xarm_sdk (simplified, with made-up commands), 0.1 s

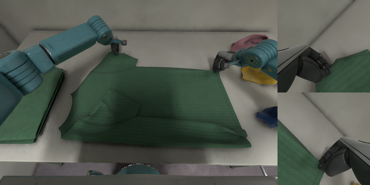R 591 -371 826, 3 0 -100, 100 -2 3, 0, tips 14 41 122, 17 56 125, 4 55 124. L 699 122 837, 2 0 -100, -100 2 -2, 0, tips 17 -43 122, 24 -56 125, 4 -54 124. Base. Head 0 57. Camera 161 0 1292, 54 0 -84, 0 -100 0
right.set_servo_cartesian([590.6, -370.7, 825.7, 178.3, 0.1, 89.1])
right.set_gripper_position(0)
right.move_thumb(13.7, 41.3, 122.4)
right.move_index(16.6, 55.8, 124.9)
right.move_middle(4.3, 54.7, 124.1)
left.set_servo_cartesian([698.9, 121.9, 836.7, -179.0, 0.1, -91.2])
left.set_gripper_position(0)
left.move_thumb(17.2, -43.5, 122.2)
left.move_index(24.4, -55.7, 124.9)
left.move_middle(4.3, -53.6, 123.6)
base.move(0.0, 0.0, 0.0)
head.move(0.0, 57.2)

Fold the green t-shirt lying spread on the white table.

right.set_servo_cartesian([587.9, -370.7, 832.7, 177.3, 0.1, 89.1])
right.move_thumb(18.6, 67.2, 109.6)
right.move_index(19.9, 36.2, 115.9)
right.move_middle(4.8, 46.3, 120.0)
left.set_servo_cartesian([694.1, 121.9, 854.7, -178.3, 0.1, -91.2])
left.move_thumb(19.3, -67.8, 109.7)
left.move_index(19.5, -36.5, 115.8)
left.move_middle(4.5, -47.2, 120.4)
